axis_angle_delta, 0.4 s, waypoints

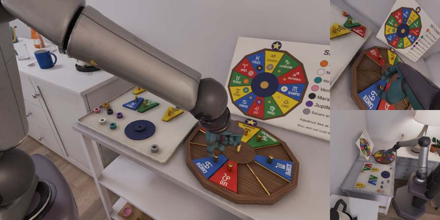R 499 -226 69, -5 0 -100, 100 3 -5, 27, tips 15 26 124, 23 68 126, 7 68 126, -9 39 63, -22 40 57. Base. Camera 133 -420 462, 56 62 -55, 73 -69 -3

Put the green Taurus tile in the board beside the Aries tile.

position: 2.0 15.6 1.9; rotation: 0.00 -0.14 -0.99 9.6; gripper: 2.6; thumb: 0.0 0.0 0.0; index: 0.0 0.0 0.0; middle: 0.0 0.0 0.0; ring: 0.0 0.1 0.3; little: 0.1 0.0 0.2
base: 0.0 0.0 0.0
